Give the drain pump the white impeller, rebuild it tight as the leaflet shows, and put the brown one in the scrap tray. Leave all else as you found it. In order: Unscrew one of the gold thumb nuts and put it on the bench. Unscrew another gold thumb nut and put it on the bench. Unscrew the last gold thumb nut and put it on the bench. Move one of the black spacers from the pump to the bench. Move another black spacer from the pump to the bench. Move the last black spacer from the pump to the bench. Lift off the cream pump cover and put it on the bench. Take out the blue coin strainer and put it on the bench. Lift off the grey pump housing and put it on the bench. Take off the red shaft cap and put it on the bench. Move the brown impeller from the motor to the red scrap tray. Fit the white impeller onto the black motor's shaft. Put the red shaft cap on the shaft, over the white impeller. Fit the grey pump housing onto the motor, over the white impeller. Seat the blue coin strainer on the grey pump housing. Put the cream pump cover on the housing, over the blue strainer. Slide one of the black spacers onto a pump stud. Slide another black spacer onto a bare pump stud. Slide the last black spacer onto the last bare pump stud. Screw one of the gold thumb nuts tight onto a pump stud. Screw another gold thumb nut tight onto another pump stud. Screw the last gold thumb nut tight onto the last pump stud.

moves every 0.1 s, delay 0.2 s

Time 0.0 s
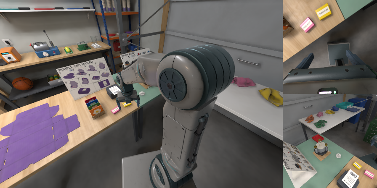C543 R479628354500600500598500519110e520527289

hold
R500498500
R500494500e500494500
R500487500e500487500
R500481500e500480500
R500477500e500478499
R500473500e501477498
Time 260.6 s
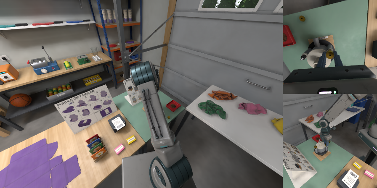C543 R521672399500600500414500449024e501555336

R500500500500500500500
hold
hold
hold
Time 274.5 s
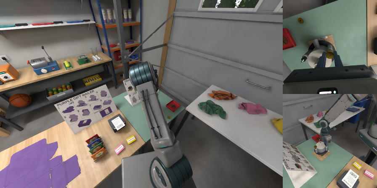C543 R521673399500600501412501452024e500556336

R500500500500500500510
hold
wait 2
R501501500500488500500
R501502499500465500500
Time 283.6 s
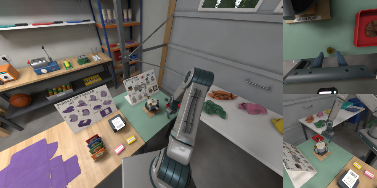C543 R568699385499600501578500563042e563565342

R499515501
R500518501
R500516500
R500512500
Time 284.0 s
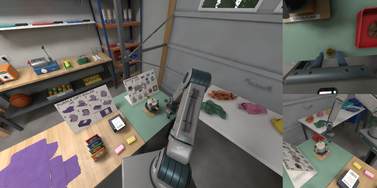C543 R567704386500600500578499563042e562567344

R500506500
hold
hold
R500500500500500500460
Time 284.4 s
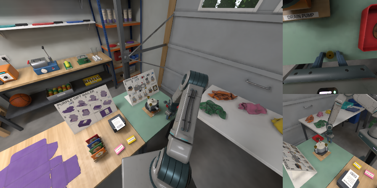C543 R568708386500600501578499563042e562571347

R500500500500500500460
R500500500500500500460
R500500500500500500490
R500500500500500500490
R500500500500500500490
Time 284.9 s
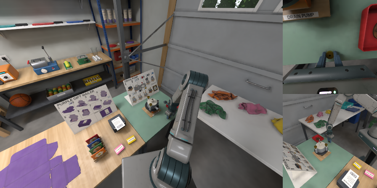C543 R568708386500600501578499563024e563571347

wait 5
R500496500
R500490500500499500500
R498476502501496500500
R495463504500491500500
R491455508500475500500
R487454512500460500500
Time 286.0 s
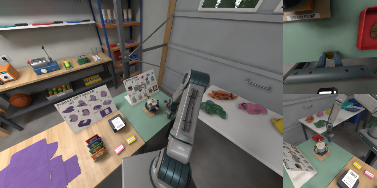C543 R567704386500600501576499565024e562568345

R483456517500451499500
R479459520500449499500
R475462523500449500500
R474465525500449500500
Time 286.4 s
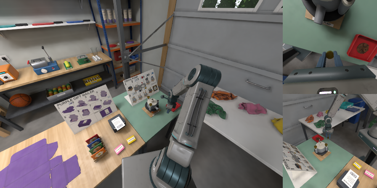C543 R562685391501600501538499593024e563558336

R472469526500449500500
R469473528500450500500
R469479529500452500500
R471486527501456500500
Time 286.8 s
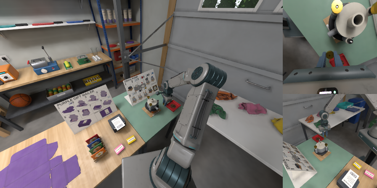C543 R552671400501600501467500594024e565557334

R479497519501467500500
R487504511500479500500
R494505504500489500500
R498502502
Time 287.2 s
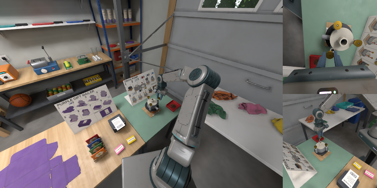C543 R541665411500600501419500559024e565562339

hold
hold
R501501500
R502503502
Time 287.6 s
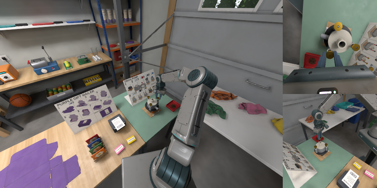C543 R539666412500600501414500551024e564564340

R503504503
R503504504
R502504504
R502504503
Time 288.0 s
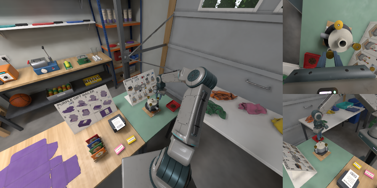C543 R540668413500600501414500551024e565564341

R501505502
R501505501
R500506500
R500506500
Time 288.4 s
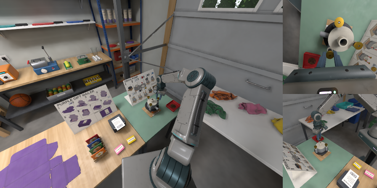C543 R541670414500600501414500551024e565566342

R500499500
hold
hold
hold
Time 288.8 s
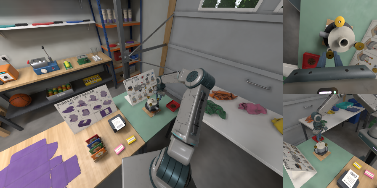C543 R541670414500600501414500551024e565567343

hold
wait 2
R500501499
R499501499
R500502500
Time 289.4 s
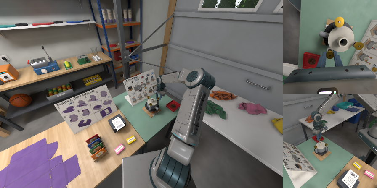C543 R541670414500600501414500551024e565567343

R500502501
R500504501
R500505500
R500506500
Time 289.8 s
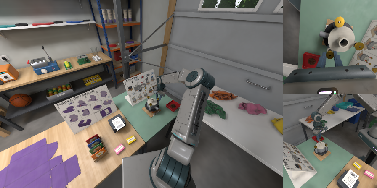C543 R541671414500600501414500551024e565567343

R500505500
R500504500
hold
R500500500
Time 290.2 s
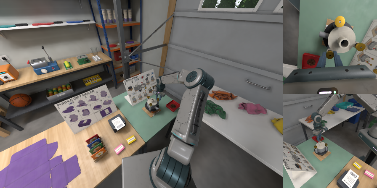C543 R541672414500600501414500551024e565568344

hold
hold
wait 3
R500500500500525500500
R500501500500550500500
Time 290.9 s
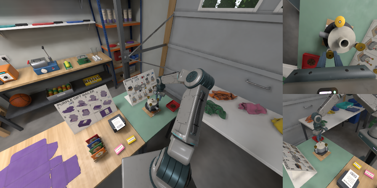C543 R541672414500600501414500551024e565568343

R500501500500563500500
R500501500500563500500
R500501500500564501500
R500501500500564501500
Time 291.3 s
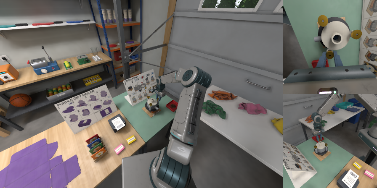C543 R541672414501600501453500588024e559565344

R500501500500564501500
R500501500500564501500
R500501500500564501500
R500502500500563501500
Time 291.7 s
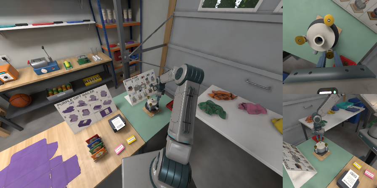C543 R541672414501600501540499592024e550561344

R500502499500563501500
R500502499500564501500
R500502499499564501500e482500502
R500502499499564501500
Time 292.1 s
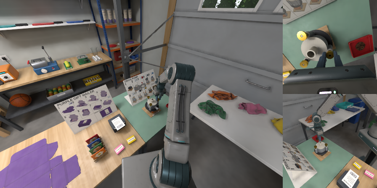C543 R541672414501600501596499526024e541559345

R500502499500564501500
R500502499500564501500
R500502499500563501500
R500502499500563501500
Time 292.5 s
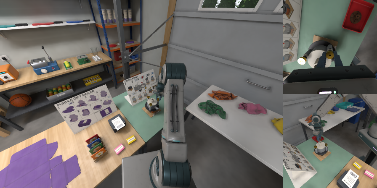C543 R541672414501600501581500441024e533559346

R500502499500564501500
R500502500500564501500
R500502500500564500500
R500502500501564500500
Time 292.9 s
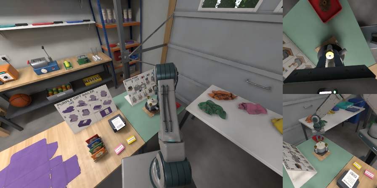C543 R541672414501600501504501400024e524560346

R500503500501564500500
R500503500501559500500
R500502500500538500500
R500502500500516500500
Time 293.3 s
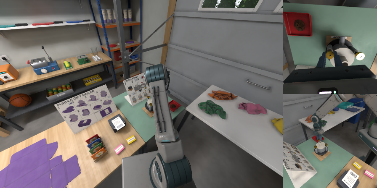C543 R541672414500600501424501435024e515563347

hold
hold
R500500500500500500500
hold
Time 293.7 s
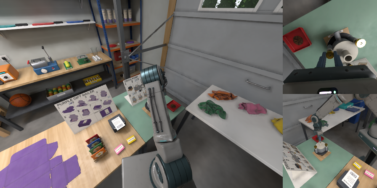C543 R541672414501600501407501465024e511564348

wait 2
R500500500500499500510
hold
R500500500500498500500
R500501500500480500500
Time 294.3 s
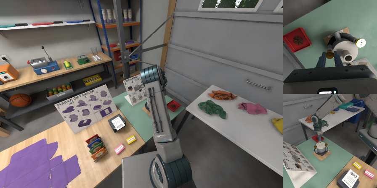C543 R541672414501600501406501465034e511564347

R500502500500456500500
R501502500500440500500
R500501500500436500500
R500500500500436499500
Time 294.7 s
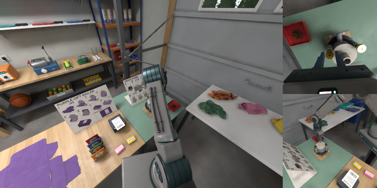C543 R541673414501600501420501440034e514563347

R500499500500436499500
R500499500500436500500
R500500500499437500500
R500500500499437500500
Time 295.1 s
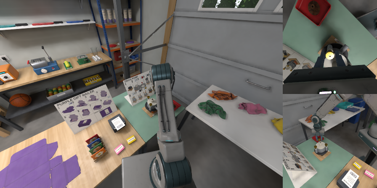C543 R541673414501600501498501400034e522561346

R500500500500436499500
R500499500500436500500
R500499499500436500500
R500500500500437500500
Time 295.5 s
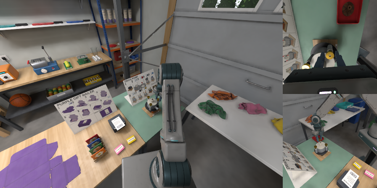C543 R541673414501600501577500436034e531560346

R500500500500437499500
R500500500500437499500
R500500500500436500500
R500500500500436500500
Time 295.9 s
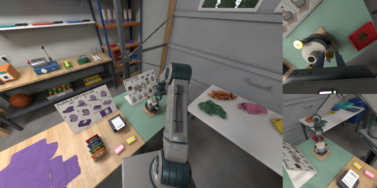C543 R541673414501600501598499519034e540560345

R500500500500436500500
R499500500500436499500
R500500500500437499500
R500500500500437500500
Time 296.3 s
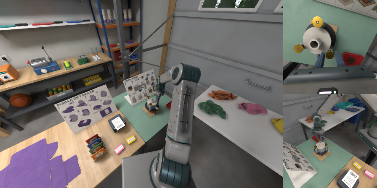C543 R541673414500600501546499589034e549561345

R500500500500437500500
R500500500500436500500e525510498
R500499500501438500500
R501500499500456500500
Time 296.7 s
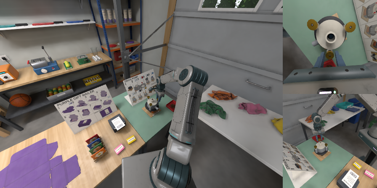C543 R541673414501600500460500591034e557564344

R500500500500480500466
hold
R500500500
hold
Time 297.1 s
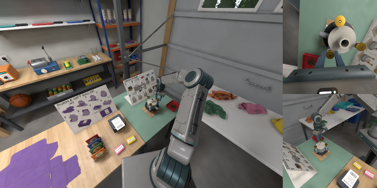C543 R541673414500600500414500551025e564568344

R500500500500502500500
R500500500500520500500
R500500500500544500500
R500500500500560500500
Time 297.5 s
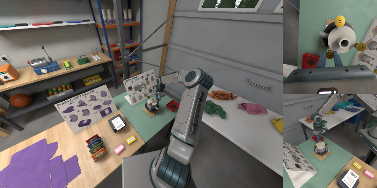C543 R541673414500600500415500553024e564568344

R500500500500564500500
R500501500500564500500
R500501500500564500500
R500501500500564500500
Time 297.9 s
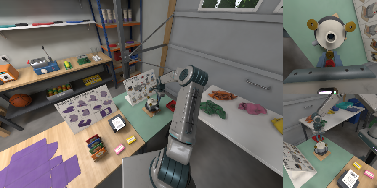C543 R541673414501600501481500598024e557564344

R500501500500563501500
R500501500500563501500
R500501500500564500500
R500501500500564500500e481498501
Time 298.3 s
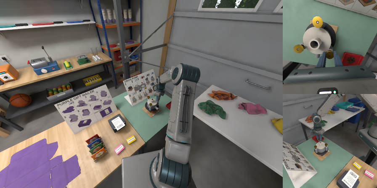C543 R541673414500600501564499577024e548561345

R500501500500564501500
R500501500500563501500
R500501500500564501500
R500502500500564501500
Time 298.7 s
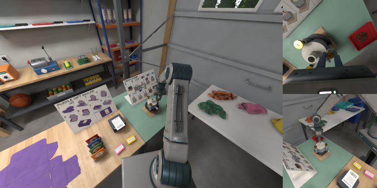C543 R541672414501600501600499497024e539560345

R500502500500564501500
R500502500500563501500
R500502500500563500500
R500502500500564500500
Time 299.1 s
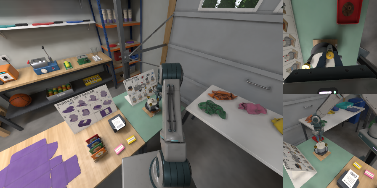C543 R541672414501600501560500420024e530560346

R500502500500564500500
R500502500500564500500
R500502500501564500500
R500502500501564500500
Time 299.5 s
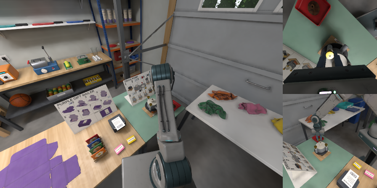C543 R541672414501600500475501403024e521561347

R500502500501562500500
R500502500501543500500
R500502500500519500500
R500502500500504500500
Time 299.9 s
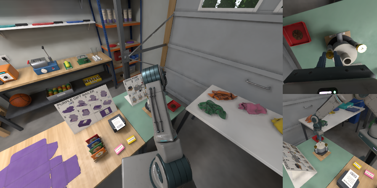C543 R541672414501600501410501457024e512564348

hold
hold
R500500500500500500500
hold
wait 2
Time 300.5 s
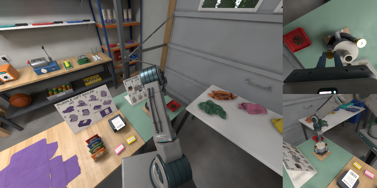C543 R541672414501600501406501465024e510565348

R500500500500499500510
hold
hold
hold
R500500500500494500500
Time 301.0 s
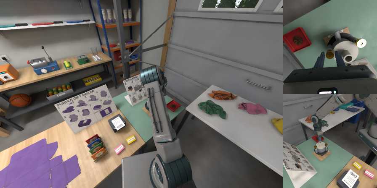C543 R541672414501600501407501464034e511565348

R500501500500473500500
R501502500500451500500
R501501499500438500500
R500500499500436499500
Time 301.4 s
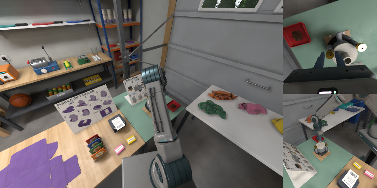C543 R541673414500600501418501443034e512564348

R499499500500436499500
R500500500499436500500
R501500501499436500500
R501500500500437500500
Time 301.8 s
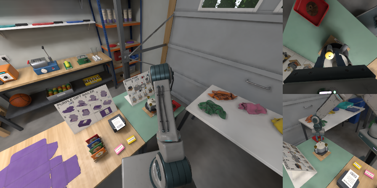C543 R541673414501600501493501400034e520561347

R499499500500437500500
R499499499500436500500
R500500500500436500500
R500500500500436500500
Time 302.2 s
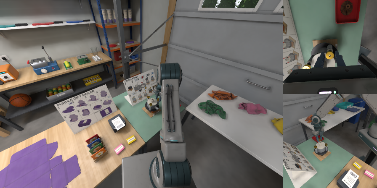C543 R541673414501600501573500432034e529560346

R500500500500437499500
R500500500500437499500
R500500500500436499500
R500499500500436500500
